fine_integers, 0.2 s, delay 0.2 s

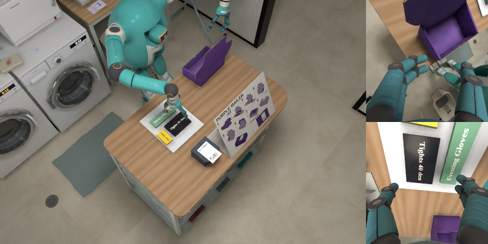R 548 -326 995, 1 8 -100, -100 -4 -1, 119, tips 0 -69 146, 12 67 147, -12 67 147. L 424 286 1073, 18 -43 -89, -61 -75 24, 68, tips 0 80 144, 12 -7 145, -12 -4 143. Base. Camera 1205 -1013 2575, -32 36 -87, 79 62 -4
54761,-32615,99453,-22176,21359,692,11894,0,-6907,14588,1152,6669,14696,-1151,6724,14695,42352,28552,107319,26082,-8515,4470,6846,0,7995,14375,1152,-731,14492,-1151,-391,14350,0,0,0

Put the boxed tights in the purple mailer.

56281,-34640,99088,-20507,23040,1052,11947,0,-6932,14563,1152,6706,14686,-1152,6759,14685,42379,28540,107266,26076,-8512,4461,6805,0,8005,14369,1152,-705,14479,-1152,-413,14391,-1,-2,1
